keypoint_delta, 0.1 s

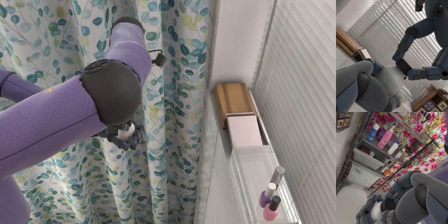R -104 553 524, 0 100 0, -31 0 -95, 19, tips 16 21 105, 26 55 106, 7 55 106. L -94 610 500, 46 0 -89, -89 1 -46, 2, tips 17 -28 103, 26 -45 104, 7 -45 104. Camera 752, 0 71 71, 100 0 0

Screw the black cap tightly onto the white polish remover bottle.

R499500501500501484504501514t506534485i500476487m500485494 L500500500504500502496500498t503471486i500514493m500505499
